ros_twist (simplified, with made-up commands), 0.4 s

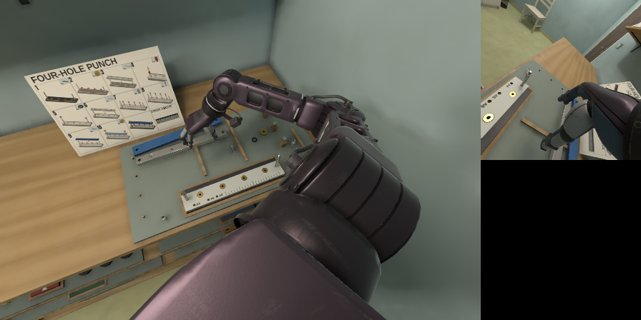R 428 -251 185, 0 0 -100, 52 86 0, 70, tips 12 -3 105, 20 79 107, 5 82 105, -9 34 55, -18 33 50. Base. Head -48 60. Camera 94 -53 719, 33 -37 -87, -75 -67 0

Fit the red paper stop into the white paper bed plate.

twist: {linear: {x: -0.081, y: -0.089, z: -0.024}, angular: {x: 0.02, y: 0.02, z: -0.41}}
gripper: {position: 0.046}
thumb: {thumb_x: 0.000, thumb_y: 0.035, thumb_z: -0.002}
index: {index_x: -0.001, index_y: -0.030, index_z: 0.001}
middle: {middle_x: 0.000, middle_y: -0.049, middle_z: 0.000}
ring: {ring_x: 0.000, ring_y: 0.000, ring_z: 0.000}
little: {little_x: 0.000, little_y: 0.000, little_z: 0.000}
cmd_vel: {linear: {x: 0.000, y: 0.000}, angular: {z: 0.000}}
head: {pan: 0.00, tilt: 0.00}
